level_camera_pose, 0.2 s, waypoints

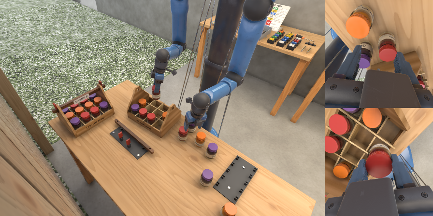R -31 745 962, -17 99 -2, -12 0 99, 49. L 171 795 685, -5 99 16, -97 -1 -23, 67. Base. Camera 1759, 1 69 72, 100 -1 0
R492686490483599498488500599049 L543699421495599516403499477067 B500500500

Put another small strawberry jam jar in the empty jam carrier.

R493686490483599498488500599038 L552701420496599516402499480067
